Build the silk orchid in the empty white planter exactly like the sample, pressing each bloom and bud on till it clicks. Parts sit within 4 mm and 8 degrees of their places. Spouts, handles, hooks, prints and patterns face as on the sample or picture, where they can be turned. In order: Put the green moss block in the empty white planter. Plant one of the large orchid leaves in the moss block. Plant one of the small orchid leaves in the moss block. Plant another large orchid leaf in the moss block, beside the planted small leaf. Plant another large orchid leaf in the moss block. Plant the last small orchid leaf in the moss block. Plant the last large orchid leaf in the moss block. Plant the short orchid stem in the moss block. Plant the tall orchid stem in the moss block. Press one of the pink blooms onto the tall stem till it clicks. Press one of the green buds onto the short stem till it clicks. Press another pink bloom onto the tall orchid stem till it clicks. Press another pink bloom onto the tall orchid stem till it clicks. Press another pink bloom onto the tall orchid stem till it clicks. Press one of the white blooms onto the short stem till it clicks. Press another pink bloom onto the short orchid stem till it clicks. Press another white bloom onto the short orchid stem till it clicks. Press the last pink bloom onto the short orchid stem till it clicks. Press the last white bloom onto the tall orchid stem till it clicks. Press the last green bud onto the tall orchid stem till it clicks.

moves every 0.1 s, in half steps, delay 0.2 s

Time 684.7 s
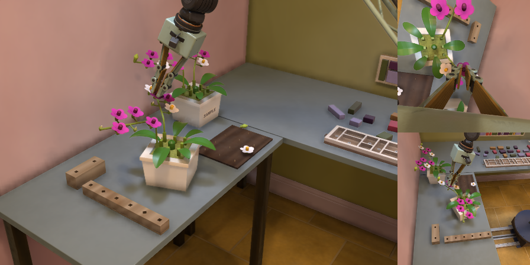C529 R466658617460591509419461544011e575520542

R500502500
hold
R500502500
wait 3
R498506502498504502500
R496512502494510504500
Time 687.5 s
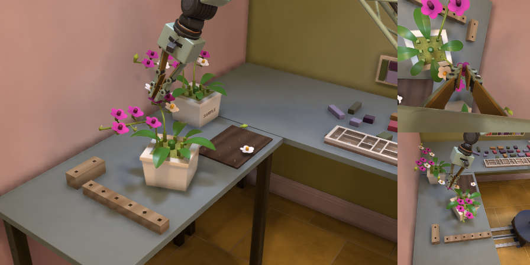C529 R464662617459591509424461552011e573523543

hold
R500500500
R498504500
R498506500
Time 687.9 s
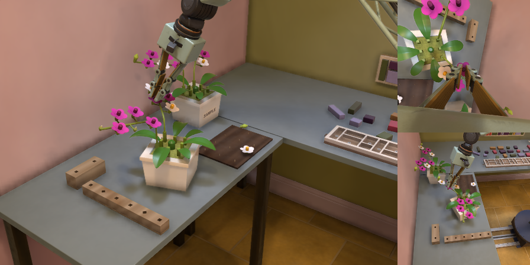C529 R464662617459591509424460552011e573523543

R498508500500500500510
R500506500500500500507
hold
hold
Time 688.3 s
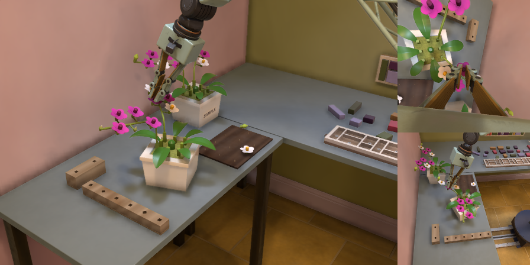C529 R464663617459591509424461552012e573523543

hold
hold
hold
hold
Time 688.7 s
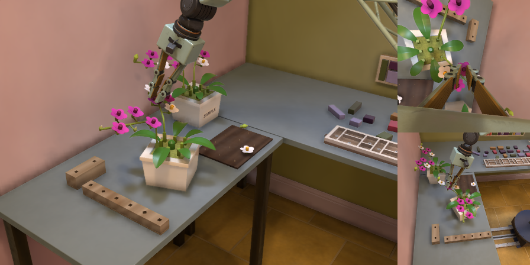C529 R464663617459591509424461552018e573523543

R506490500
R510478498498500500508
R516468498
R518472497500500498500
R534488501500500494500
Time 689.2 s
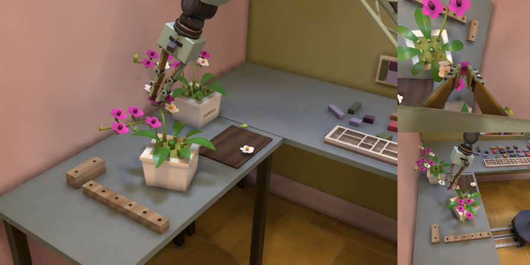C529 R465660617459591508424461552018e575521543

R552504505498500490500
R580520512496500488500
R598532515496500488500
R610540515498500486500
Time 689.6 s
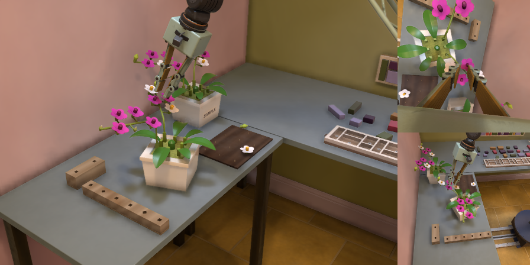C529 R473659617463592508422464552026e579518543

R608542515498500486500
R606546515496500484500
R607550517495500482500
R600560515495500480500
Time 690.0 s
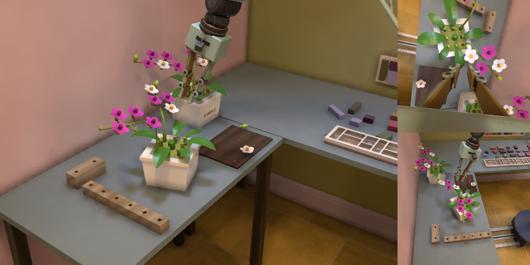C529 R495667620470595506420471553026e586516547

R594568513497500478500
R588576514497500478500
R584580512495500478500
R584584512495500480500
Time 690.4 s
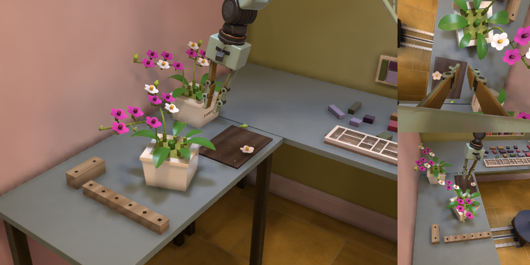C529 R516679624481598504417482553026e589519553

R582584512497500482500
R576582510500500484500
R570578510500502486500
R556570508500500488500
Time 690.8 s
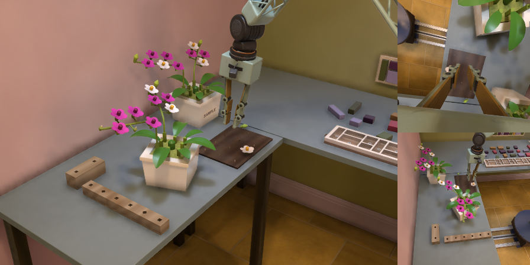C529 R533696626492600501416493553026e588526562

R542556507500500490500
R524540503
R512526502
R504512500
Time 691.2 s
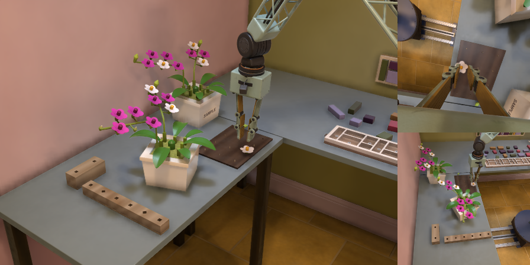C529 R544709628499600500416499554026e588533568

R502504500500500498500
hold
hold
hold
